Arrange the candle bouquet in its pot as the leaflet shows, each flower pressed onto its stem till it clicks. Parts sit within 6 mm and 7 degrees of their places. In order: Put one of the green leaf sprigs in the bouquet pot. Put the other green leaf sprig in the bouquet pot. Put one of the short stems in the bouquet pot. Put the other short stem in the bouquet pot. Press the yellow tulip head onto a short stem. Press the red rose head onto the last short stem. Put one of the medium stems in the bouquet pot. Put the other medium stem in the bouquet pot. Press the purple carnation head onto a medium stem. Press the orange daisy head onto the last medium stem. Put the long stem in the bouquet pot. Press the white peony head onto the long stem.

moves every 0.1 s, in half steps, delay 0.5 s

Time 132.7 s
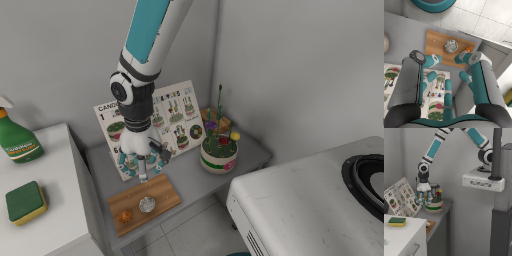C539 R467608337497600497401497511053t500466646i533490647m520528647r480528647l467489647e526462314

R488526486
R496514493
R499504498
hold
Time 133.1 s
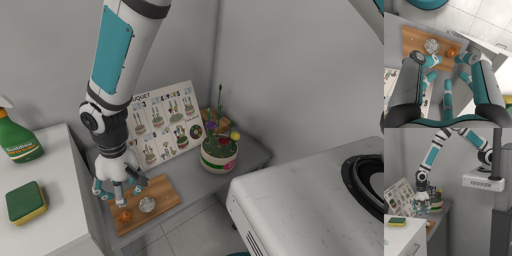C539 R455617326496600496400496506053t500466646i533490647m520528647r480528647l467489647e514471310

hold
R504500500l501500500
R504506500
R502516499
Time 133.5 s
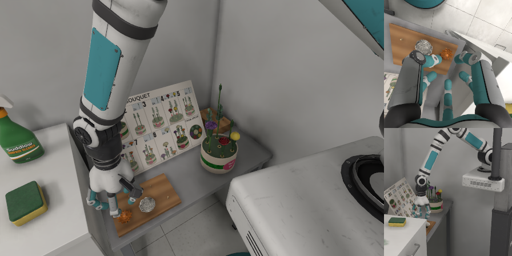C539 R452622323496600495400496506053t500466646i533490647m520528647r480528647l467489647e510475309

R502530499
R503544496500498500500
R503556496
R501562497
R502560499
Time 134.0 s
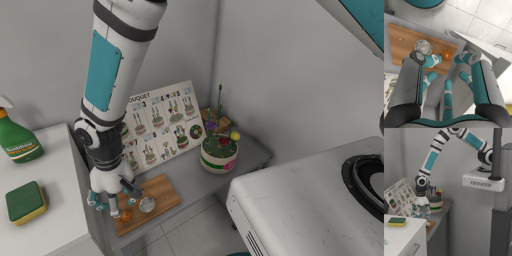C539 R452624323495600495400496506053t500466646i533490647m520528647r480528647l468489647e509476309

R504552498
R502540499
R502532499
R503526501
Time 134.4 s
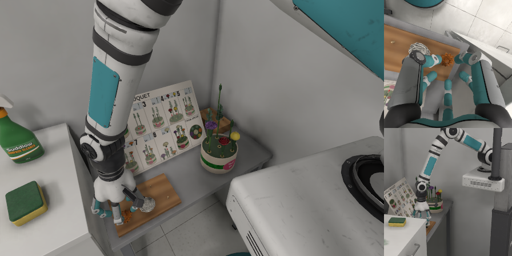C539 R452634323496600495400496505053t500466646i533490647m520528647r480528647l468489647e505482311

R504520500
R502510499
hold
hold
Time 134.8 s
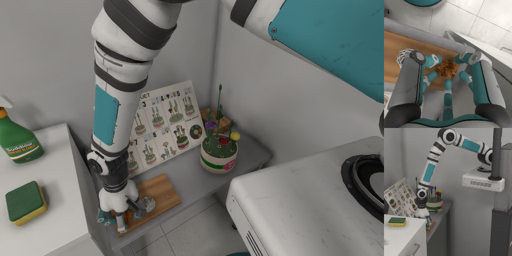C539 R451645323496600495400496505053t500466646i533490647m520528647r480528647l468489647e500491312

hold
Rt500503500i496501500m498497500r502497500l503501500
Rt500504500i495501500m497496500r503496500l505502500
Rt500504500m497496500r503496500l505502500
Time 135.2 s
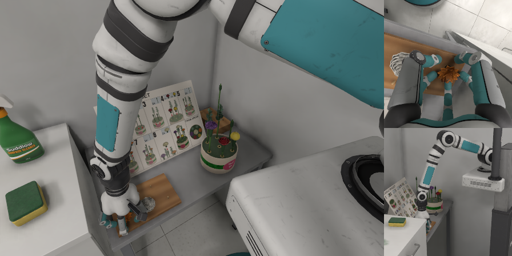C539 R451649323496600495400496505053t500466646i533490647m520528647r480528647l468489647e499495313

Rt500504500i495502500m497496500r503496500l505502500
Rt500504500i495502500m497496500r503496500l505502500
Rt500504500i495502500m497496500r503496500l505502500
Rt500504501i495502500m497496500r503495500l505502500
Rt500504501i495502500m497496500r503495500l505502500
Rt500505500i495502500m497496500r503495500l506502500
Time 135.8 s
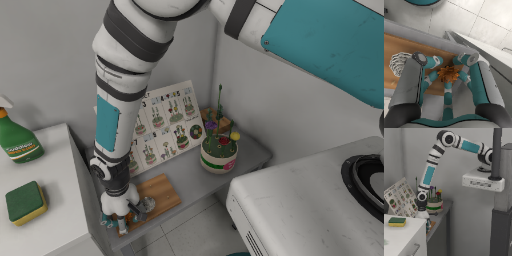C539 R451649323496600495400496505044t500470646i528491647m517524647r482524647l472491647e499495313

Rt500506500i494501500m497495500r504495500l506502500
Rt500506500i494501500m497495500r504495500l506502500
Rt500500499i494502499m496495499r504495499l506502499
Rt500498499i494502499m496495499r504495499l506502499
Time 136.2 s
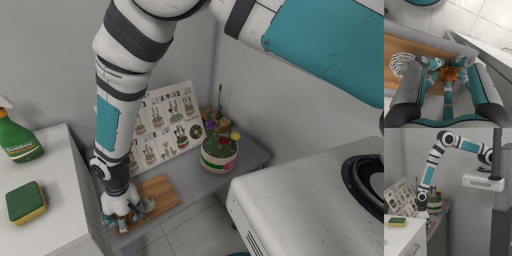C539 R451649323496600495400496505033t500475647i523493647m514520647r486519647l478493647e499495313

Ri495502500m496495500r504495500l506502500
Ri498501500m497496500r503496500l501500500
Rt500505498i494502496m496495496r504495496l507502496
Rt500510496i487505491m492490491r508489491l514505491
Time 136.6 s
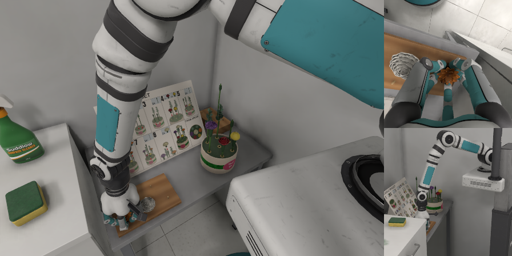C539 R451649323496600495400496505021t500481647i516494647m511515647r489514647l484495647e499495313

Rt500513494i482506488m489486488r511485487l519507487
R504492498t500510495
R504480498t500507497
R504464500i483506489r509487490l516507489
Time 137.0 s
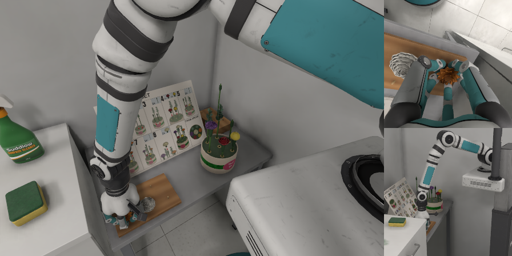C539 R451649323496600495400496505018t500478646i514495648m509512648r491511648l486495648e499495313

R504448500l516508489
R517436507
R540430520500502500500
R561430534500504500500
